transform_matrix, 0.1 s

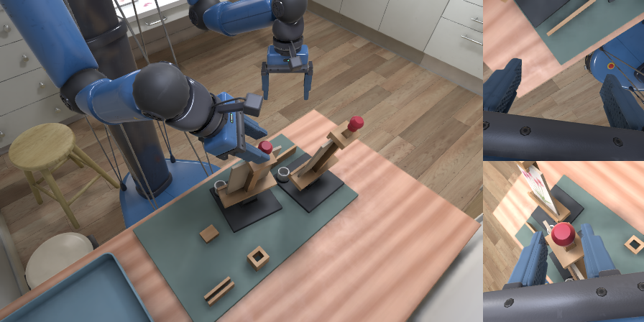R 542 -120 1110, 38 55 -74, 61 -75 -24, 42. L 455 142 1020, 11 -3 -99, -86 -50 -8, 94. Base. Camera 742 -450 1542, -37 51 -78, 81 59 0
right matrix: 0.691 0.612 0.384 0.542 0.360 -0.753 0.551 -0.120 0.627 -0.242 -0.741 1.110; gripper: 0.042
left matrix: 0.497 -0.861 0.110 0.455 -0.864 -0.503 -0.034 0.142 0.085 -0.078 -0.993 1.020; gripper: 0.094
base: 0.000 0.000 0.000

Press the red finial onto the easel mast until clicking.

right matrix: 0.691 0.613 0.383 0.521 0.361 -0.751 0.552 -0.141 0.627 -0.243 -0.740 1.135
left matrix: 0.497 -0.861 0.111 0.455 -0.864 -0.503 -0.033 0.142 0.085 -0.079 -0.993 1.020
